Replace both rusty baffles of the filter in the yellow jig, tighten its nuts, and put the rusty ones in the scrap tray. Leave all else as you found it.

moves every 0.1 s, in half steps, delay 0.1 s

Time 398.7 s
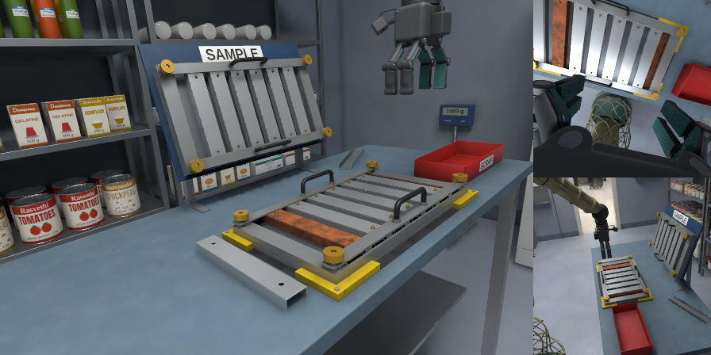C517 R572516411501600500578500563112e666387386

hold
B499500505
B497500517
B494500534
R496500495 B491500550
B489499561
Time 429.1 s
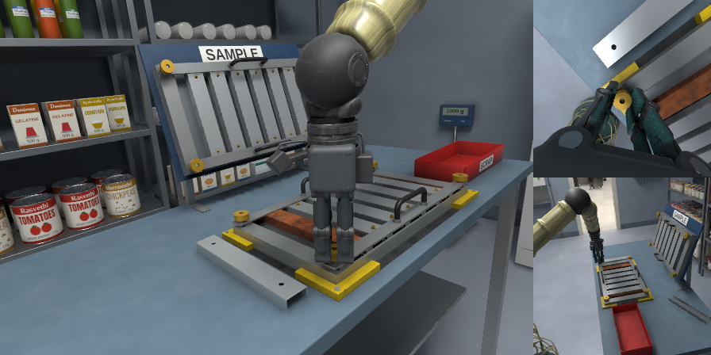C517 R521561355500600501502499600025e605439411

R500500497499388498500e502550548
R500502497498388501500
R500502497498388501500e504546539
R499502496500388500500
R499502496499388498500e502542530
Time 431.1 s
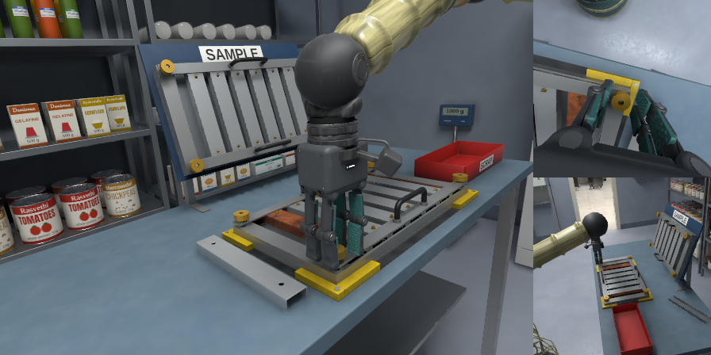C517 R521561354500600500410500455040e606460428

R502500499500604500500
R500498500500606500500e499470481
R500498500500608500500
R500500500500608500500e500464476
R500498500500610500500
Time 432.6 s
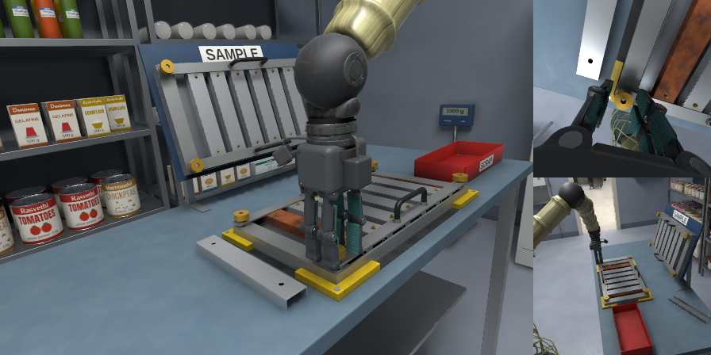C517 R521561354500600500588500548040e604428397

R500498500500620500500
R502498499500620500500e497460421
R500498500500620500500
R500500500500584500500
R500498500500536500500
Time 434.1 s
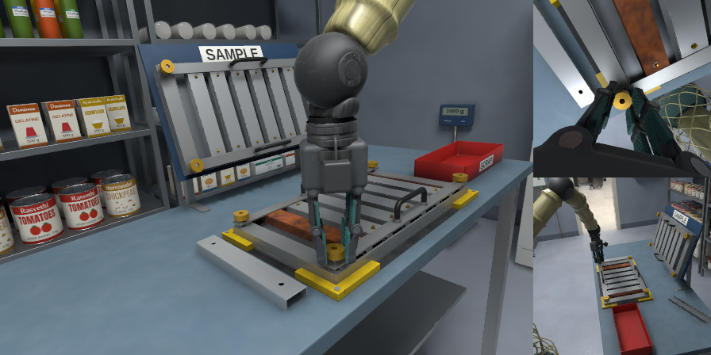C517 R521561355500600501599500515026e604424390

R500500497498382501500
R500500497497380500500e504552578
R500500497499380498500
R500500497500384500500e503552562
R500500497500386500500
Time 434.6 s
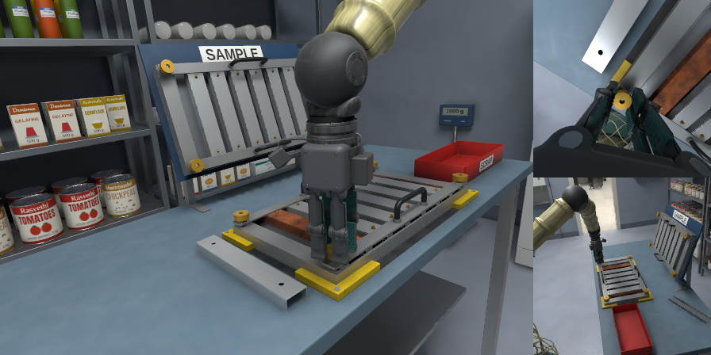C517 R521561354500600501532499595025e605436409

R500500497500388500500e502550550
R500500497500388500500
R500500497500390500500e502546540
R500498497500392500500
R500496497500392500500e503540532
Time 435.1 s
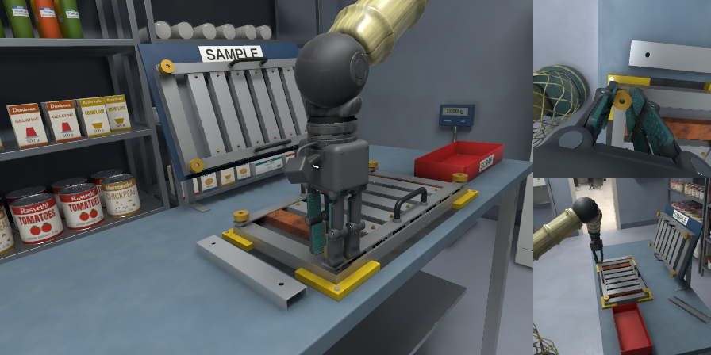C517 R521561355500600500435500576025e606448420

R500492497500392500500
R500492497500404500500e502532523
R500494497500442500500
R500498497
hold
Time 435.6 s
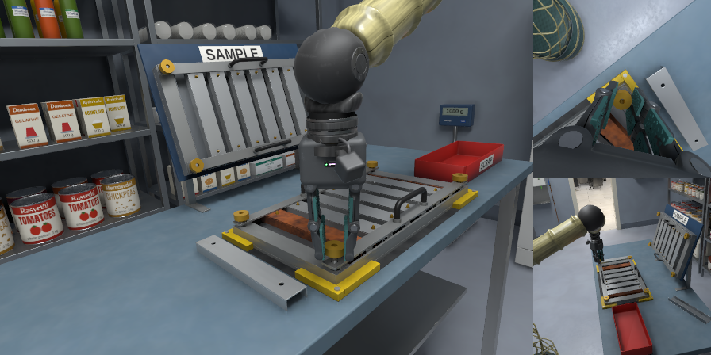C517 R521559354500600500402500521025e607454425

hold
R500496497
R500492497
R500484497
R499478498
R496476498500502500500
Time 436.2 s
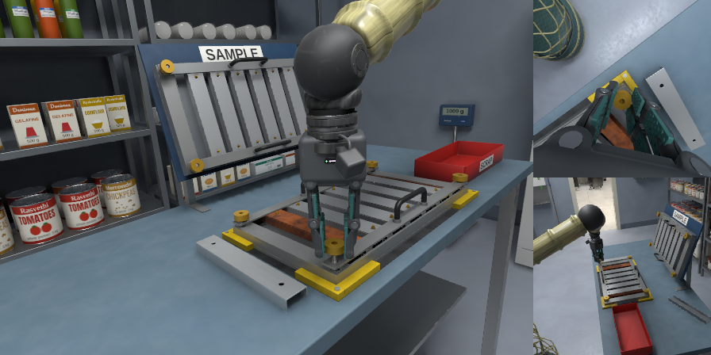C517 R521557354500600500402500521025e607453424

R489476498500508500500
R470484492500524500500e486498481
R447496489500540500500e470506465
R422510484500558500500e451514446
R404518480500572500500e440520430
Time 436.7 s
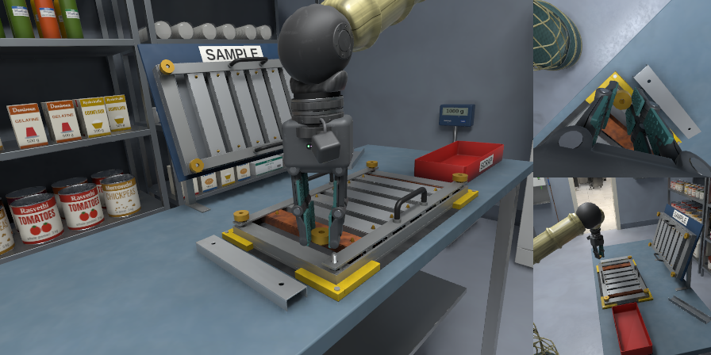C517 R513554352500600500409500542025e601453417

R396524476500578500500e436528421
R396528476501578502500e438532417
R409530479502570503500e445534424
R426532482501558504500
R450534489500540503500
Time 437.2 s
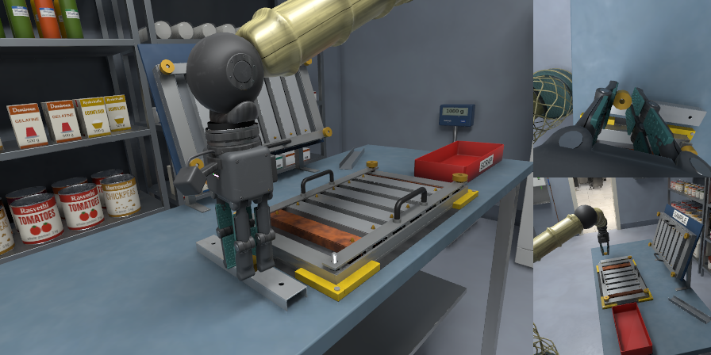C517 R487561347501600500455500589025e586462397

R472538495500522503500
R489536498501510502500
R497530500
R500522500
R500514500
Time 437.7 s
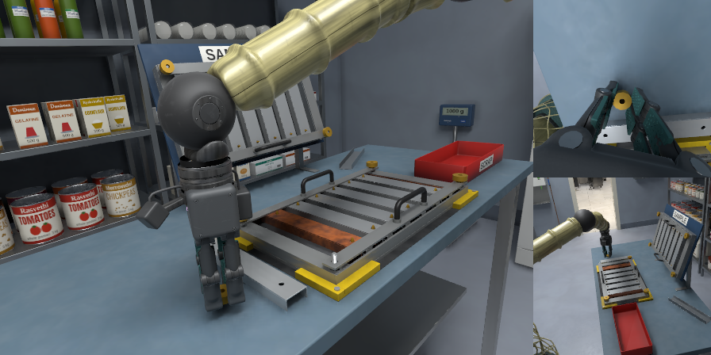C517 R482570346500600500469500595025e583467393

hold
hold
R502500499500500500515
hold
hold
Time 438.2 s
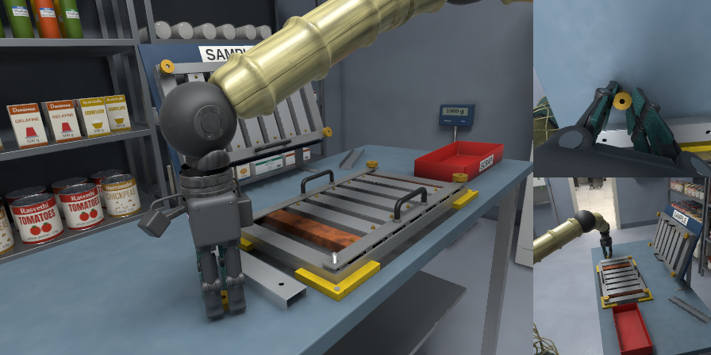C517 R482571346500600500469500595040e582468393

R500500500
hold
R500492500
R500482500
R500470503500506500500e507488507
R501462509500514500500
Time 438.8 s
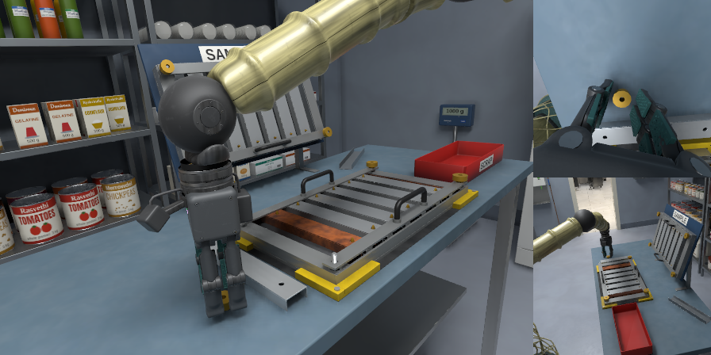C517 R482568346500600500471500596041e583466393

R502460523500534500500
R502462538500556500506
R504468554498578501500e519466516
R505478565498594501500e521468519
R506482570499602498500e519468513
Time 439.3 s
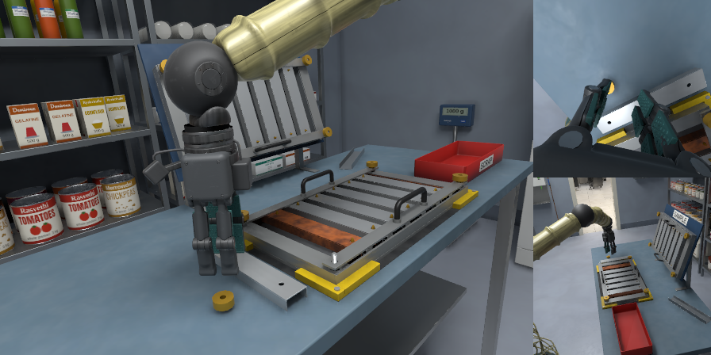C517 R482559357499600500528500596047e588457397

R506482570499604498500e516468508
R506482570500604500500e517468507
R506482570500604500500e516470506
R504482571500604500500e516470501
R504482571500606500500e513470498
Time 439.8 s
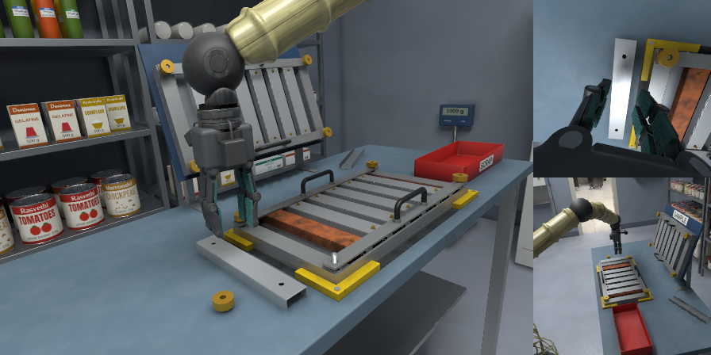C517 R484555376500600500595500531047e592449398

R506482570500606500500e512472496
R505482568500604500500e511476495
R506484563500592500500e508480494
R506486553500578500500e505484494
R502490538500558500500e503488493
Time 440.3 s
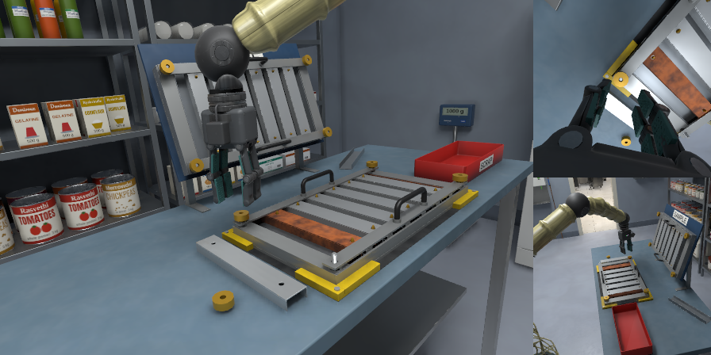C517 R485550393500600500584500446047e595443397

R500492524500536500500e501494494
R500496510500516500500e499498498
hold
hold
R502502499502500499500
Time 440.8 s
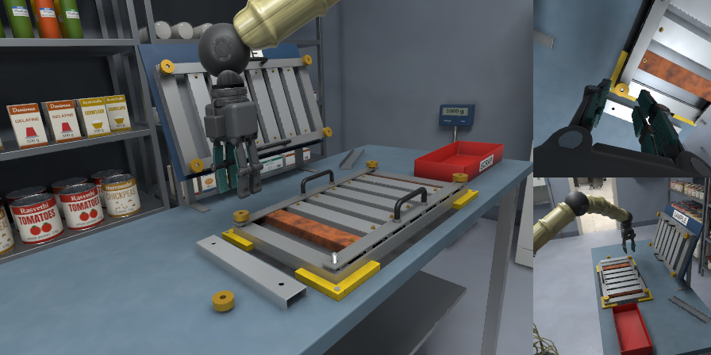C517 R485549397500600500574500433047e595442397

hold
hold
R500504500
R500512500
R499522498
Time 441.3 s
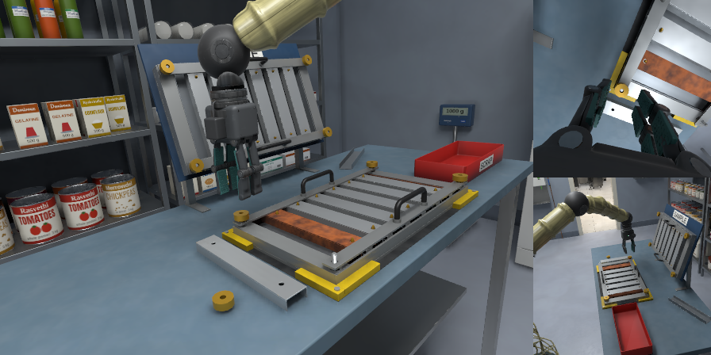C517 R485551397500600500574500433047e595443397

R499530498
R500534500
R502536499
R502534499
R500528500e496516508
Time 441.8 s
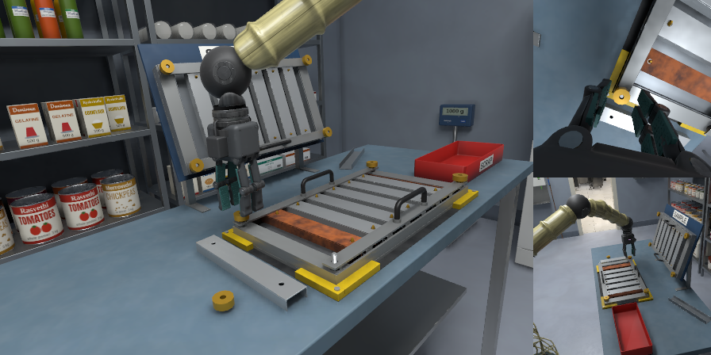C517 R485560396500600500574500433047e592447396

R500516500
R500508500
R500504500
hold
R500500500500500500471
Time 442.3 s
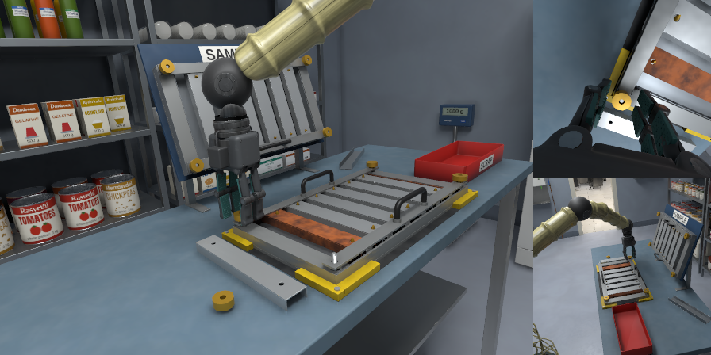C517 R485563397500600500574500433047e592449397

hold
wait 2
R502500499
hold
R502500499500500500490
hold
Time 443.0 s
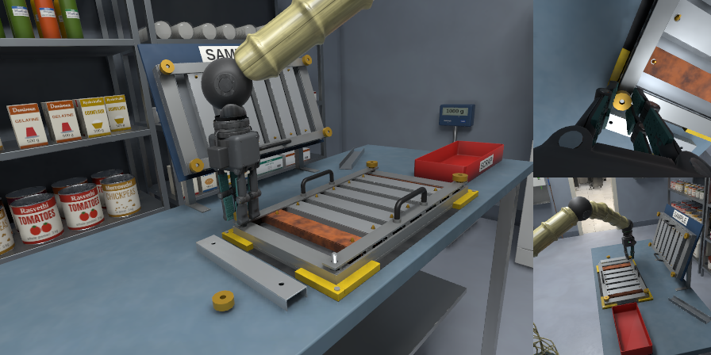C517 R485563397500600500574500432025e592449397

hold
hold
hold
R502500499500452500500
R502500499500404500500e510520537
R502500499500386500500
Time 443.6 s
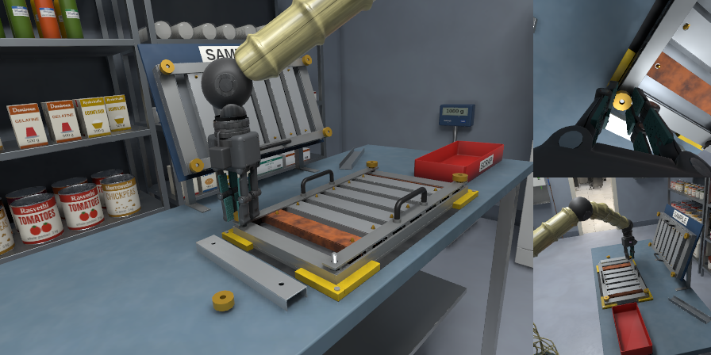C517 R485562397500600500592500461025e593450401

R502500499500384500500e510526542
R502500499500384500500
R502500499500388500500e509530540
R502500499500388500500
R502500499499388498500
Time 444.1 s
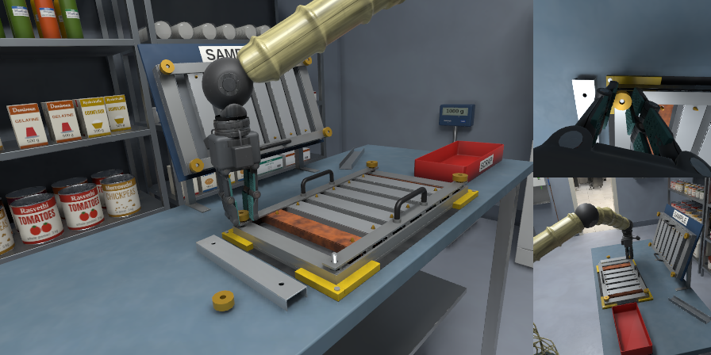C517 R485562397500600500580500560025e595457410

R502500499500390497500e508534531
R502500499502390499500e510540537
R502500499500388500500
R502500499500388500500e506530525
R502500499500390500500
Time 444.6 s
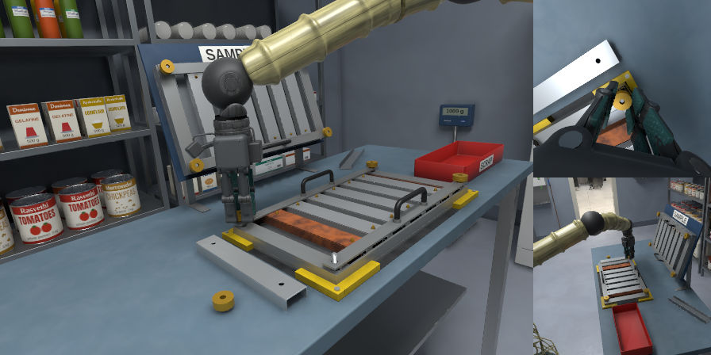C517 R485562397500600500491500600025e597465418

R502500499500390500500e504526519
R502500499502392499500
R502500499502394499500e504526516
R502500499502394499500
R502500499500394500500e503526515
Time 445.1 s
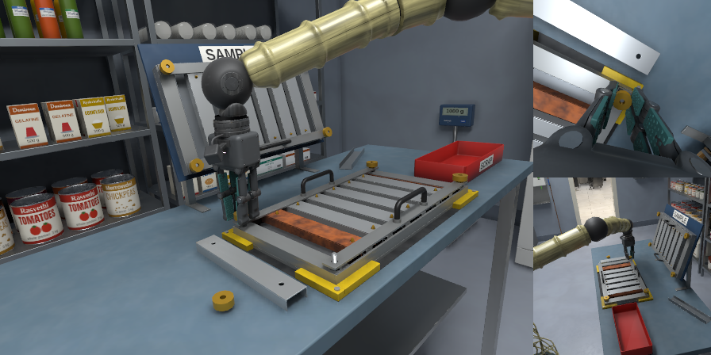C517 R485562397500600500412500547025e598471422

R502500499500394500500
R502500499500394500500
R502500499500394500500e503520510
R502500499502394499500
R502500499502394499500e504520509
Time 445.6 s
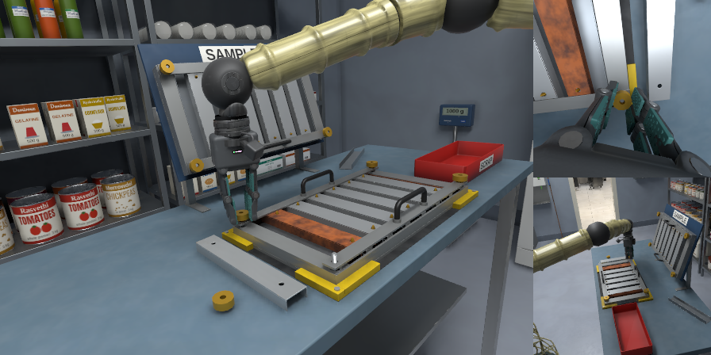C517 R485562397500600500411500454025e599476425

R502500499500394500500
R502500499500420500500
R502500499500462500500
R502502499500514500515e496482491
R503502498500566500500e490434465
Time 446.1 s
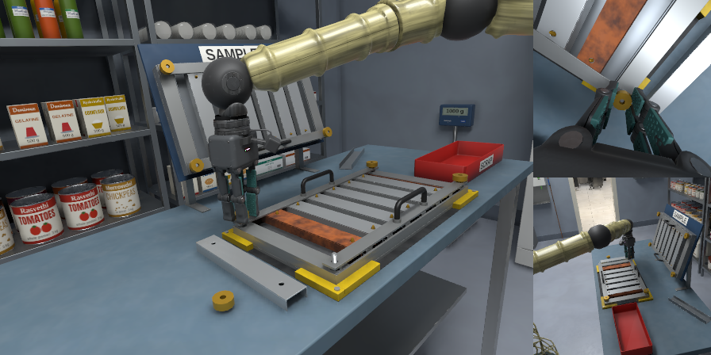C517 R485562397500600500445500417026e599477425

R502500499500596500500
R498492501500606500500
R500498500500606500500
R500500503500606500500
R500498500500608500500e496476481
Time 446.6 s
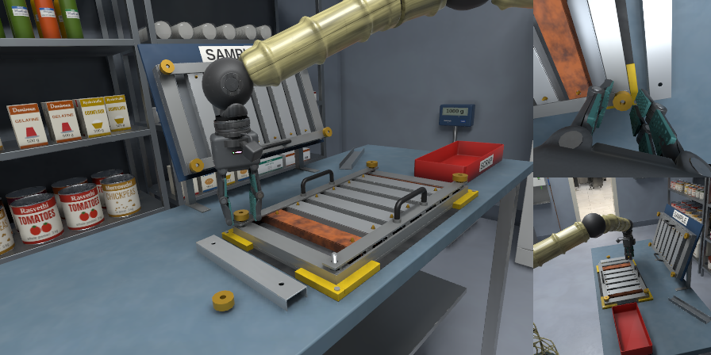C517 R485563397500600500400500496040e597465418

R500498497500610500500
R500498500500610500500
R500500500498610501500e494474477
R499498498500608500500
R500500500500610500500e493476473
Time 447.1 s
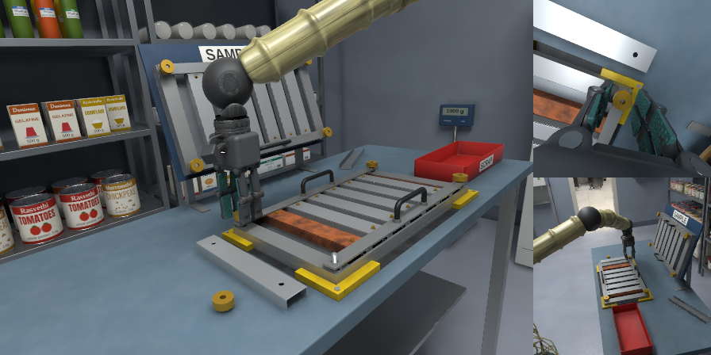C517 R485562397500600500444500583040e595458411

R500498500500610500500
R502498499500610500500
R502498499500612500500e493476466
R499498498500614500500
R500500500500614500500
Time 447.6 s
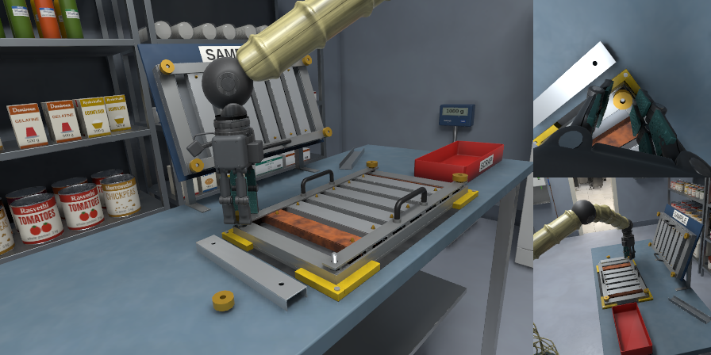C517 R485562397500600500544500590040e593451402

R500500500500614500500
R500498500500618500500e490480458
R500498500500620500500
R500500500498620501500
R499500498501620502500e490482448
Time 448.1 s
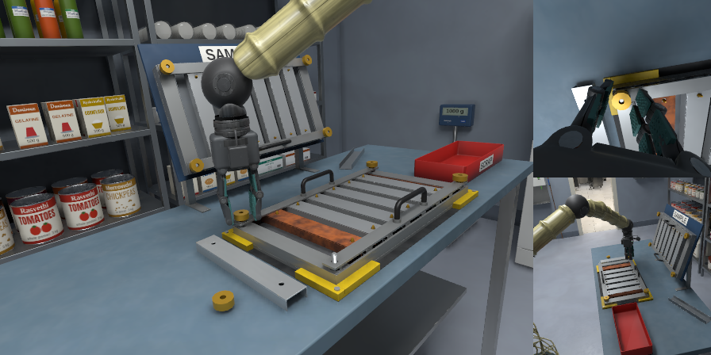C517 R485562397500600500600500502040e590445389

R502498499500620500500
R502498499500612500500
R500498500500570500500
R499500498500526500500
hold
